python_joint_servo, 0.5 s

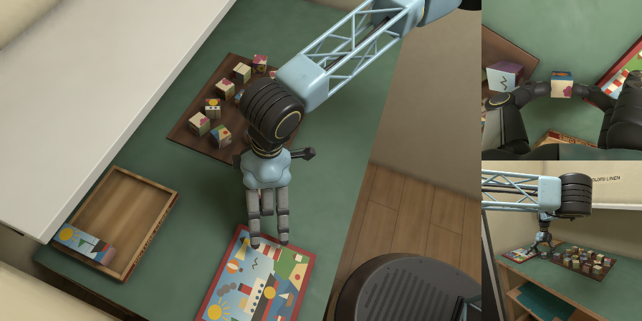R joints 40 92 75 111 -96 75 -59, 638 133 37, -2 4 -100, -65 76 4, 34, tips 0 -30 158, 30 120 161, 0 27 160, -30 120 161. Torso joints 615. Camera 482 459 738, 29 -45 -84, -83 -56 1
arm.servo_j([0.701, 1.605, 1.305, 1.943, -1.669, 1.309, -1.030])
arm.gripper.move(0.034)
arm.move_thumb(0.000, -0.030, 0.158)
arm.move_index(0.030, 0.120, 0.161)
arm.move_middle(0.000, 0.027, 0.160)
arm.move_ring(-0.030, 0.120, 0.161)
torso.move(0.615)

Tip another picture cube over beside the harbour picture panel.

arm.servo_j([0.689, 1.583, 1.312, 1.937, -1.635, 1.325, -1.094])
arm.gripper.move(0.029)
arm.move_thumb(0.000, -0.029, 0.157)
arm.move_index(0.030, 0.115, 0.165)
arm.move_middle(0.000, 0.025, 0.159)
arm.move_ring(-0.030, 0.111, 0.167)
